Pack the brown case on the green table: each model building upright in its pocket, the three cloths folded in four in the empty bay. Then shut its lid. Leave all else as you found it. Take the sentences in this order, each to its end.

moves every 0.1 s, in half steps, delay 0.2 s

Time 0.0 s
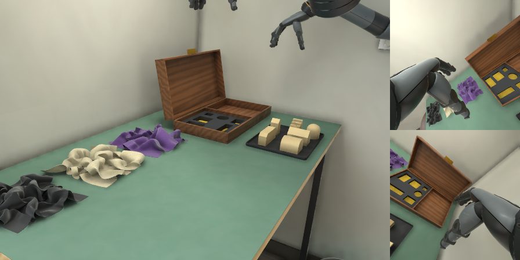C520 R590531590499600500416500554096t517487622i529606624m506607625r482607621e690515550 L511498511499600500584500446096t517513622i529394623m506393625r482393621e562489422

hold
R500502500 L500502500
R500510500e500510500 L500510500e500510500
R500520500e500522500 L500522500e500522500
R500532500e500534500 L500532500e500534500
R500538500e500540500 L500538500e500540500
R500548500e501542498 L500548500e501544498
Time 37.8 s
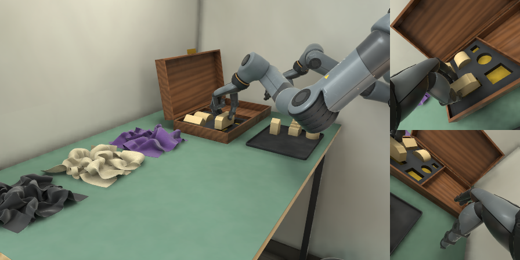C520 R590586590499600500416500554096t517487622i529606623m506607625r482607621e690570550 L526592541500600500585500447023t517475623i525436625m506436625r487458556e569555441

L499504502503500499500
L498504504
L499504502502500501500
L499504502
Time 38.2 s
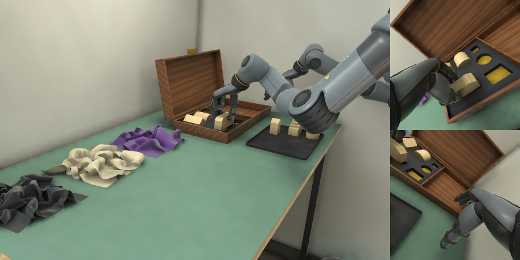C520 R590586590499600500416500554096t517487622i529606623m506607625r482607621e690570550 L526592541500600501585500447023t517475623i525436625m506436625r487458556e570555441

L500506500
L500508500
L500508500
L500506500
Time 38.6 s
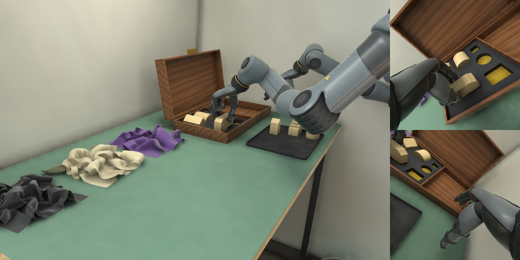C520 R590586590499600500416500554096t517487622i529606624m506607625r482607621e690570550 L526594542500600502585501447023t517475623i525436625m506436625r487458556e570555441

L500506500
L500508500
L501508498
L501506498
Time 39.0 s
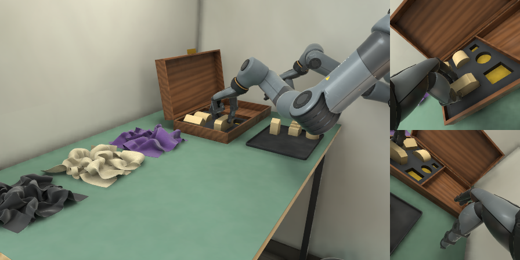C520 R590586590499600500416500554096t517487622i529606623m506607625r482607621e690570550 L526595542500600502585501447023t517475623i525436625m506436625r487458556e571556441

L500506500
L500508500
L500508500
L501506498
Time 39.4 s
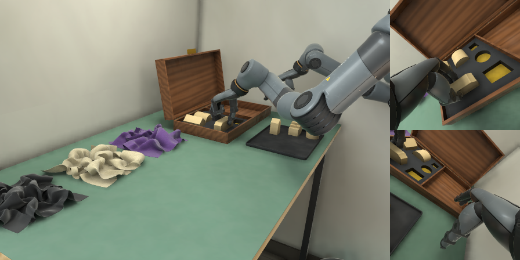C520 R590586590499600500416500554096t517487622i529606623m506607625r482607621e690570550 L526597542500600502585501447023t517475623i525436625m506436625r487458556e571556441

L501506498
L500506500
L500504500
L500502500
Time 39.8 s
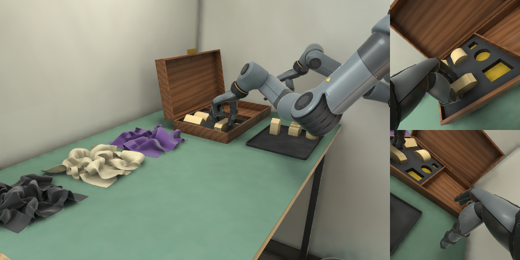C520 R590586590499600500416500554096t517487622i529606623m506607625r482607621e690570550 L526599542500600502585501447023t517475623i525436625m506436625r487458556e571556441

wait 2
Lt501492499i500505499m500504499
Lt500501500i500501500m500501500
Li500499500m500499500
Lt500501500i500498500m500498500
Lt500501500i500497500m500497500
Lt500502500i500497500m500497500
Lt500507500i501490500m500491500r500501504
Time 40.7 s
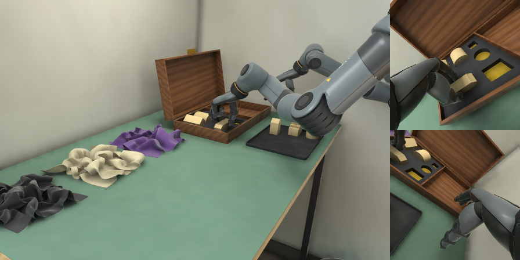C520 R590586590499600500416500554096t517487622i529606624m506607625r482607621e690570550 L526599542500600502585501447027t517478624i525434625m506434625r487458556e572556441

Lt500506500i501492500r500501505
Lt500503500r500501505
Lt500499500i500499499r500501506
Lr500501505
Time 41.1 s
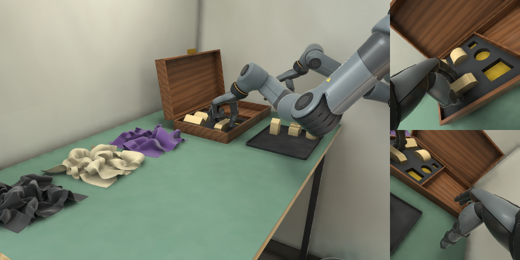C520 R590586590499600500416500554096t517487622i529606623m506607625r482607621e690570550 L526599542500600502585501447041t516483624i526425625m506426625r487459560e572557441

Lr500500504
Lr500500502
hold
L500498500
hold
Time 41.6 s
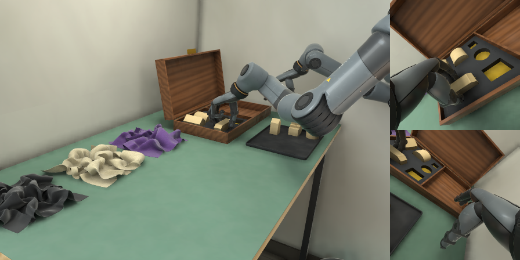C520 R590586590499600500416500554096t517487622i529606623m506607625r482607621e690570550 L526599542500600502585501447040t517482624i526425624m506425625r487460566e572557441

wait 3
Rr501492501
Rr503463497
Rr505438472
Rr504446451
Rr502472455
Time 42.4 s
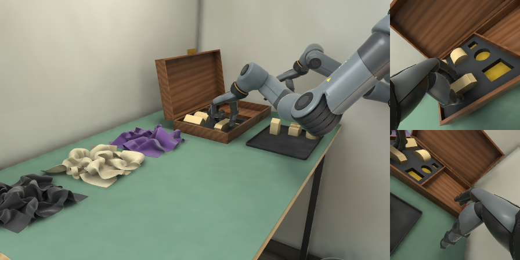C520 R590586590499600500416500554096t517487622i529606624m506607625r484582621e690570550 L526599542500600502585501447040t517482624i526425624m506425625r487460566e572556441

Rr500494475
Rr500499492
Rr500500495
Rr500500496e509492518
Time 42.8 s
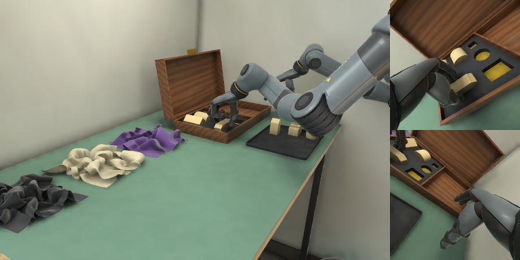C520 R590586590499600500416500554096t517487622i529606623m506607625r487540572e690570550 L526599542500600502585501447040t517482624i526425624m506425625r487460566e572556441

Re526478552
R502500501e536466574
R501502503497500501500
hold
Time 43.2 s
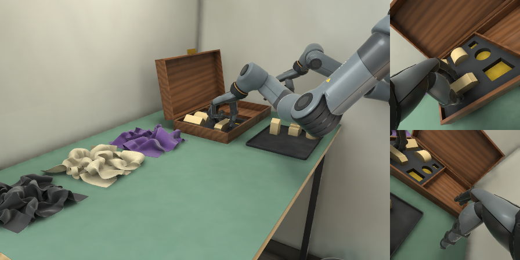C520 R589586589499600500416499554096t517487622i529606623m506607625r487540567e691569553 L525599541500600502585501447040t517482624i526425624m506425625r487460566e572556441

hold
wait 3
Re491508481
Re487510472
hold
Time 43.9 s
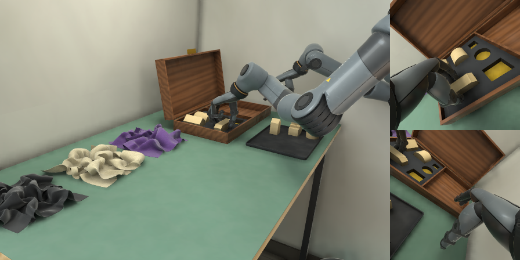C520 R589586589499600499416500554096t517487622i529606623m506607625r487540567e691569552 L525599541500600502585501447040t517482624i526425624m506425625r487460566e572556441

hold
hold
hold
hold
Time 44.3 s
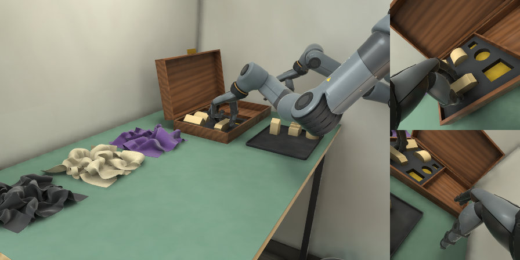C520 R589586589499600499416500554096t517487622i529606623m506607625r487540567e689570549 L526599542500600502585501447040t517482624i526425624m506425625r487460566e572556441

R500494500 L500496500
R500482500e499484497 L500484500e500484500
R500466500e501466498 L500466500e500466500
R501454498e500456500 L500452500e500456500
